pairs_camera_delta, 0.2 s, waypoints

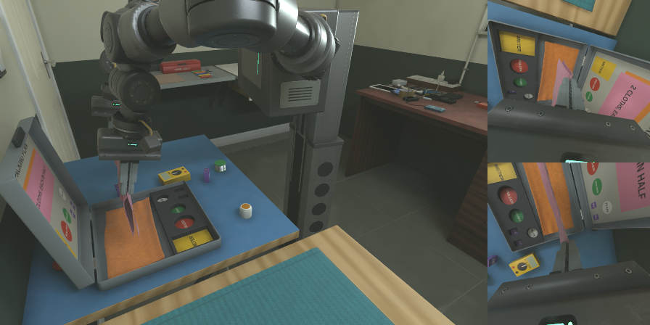R -345 -48 767, -12 97 19, -88 -2 -47, 3. L -242 52 594, -22 90 38, -86 0 -51, 2. Base. Camera 1329, 0 -87 -49

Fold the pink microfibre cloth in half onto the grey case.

R: position x=-11 y=+26 z=-30 rotation rx=-4.0 ry=-1.6 rz=+6.0 grip=+3 | L: position x=-11 y=+27 z=-30 rotation rx=-4.0 ry=-3.6 rz=+5.4 grip=-2
